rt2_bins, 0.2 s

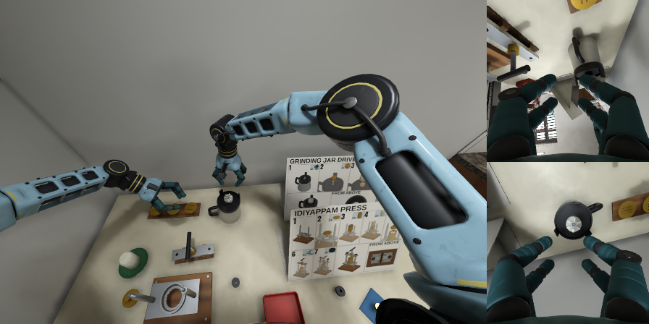R 518 3 251, 0 -1 -100, 28 96 -1, 40, tips 19 -28 131, 19 28 131, -19 28 131, -19 -28 131. L 478 206 193, -11 -72 -69, 93 -31 18, 28, tips 19 22 130, 19 -22 131, -19 -22 131, -19 23 131. Base. Head -6 46. Camera 135 -6 734, 69 -7 -72, -10 -99 0

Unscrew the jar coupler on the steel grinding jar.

0 124 135 104 127 128 123 159 128 128 128 128 128 128 128 128 128 128 128 128 132 108 96 110 147 162 178 128 135 130 128 118 131 128 118 131 128 138 131 128 128 128 128 128
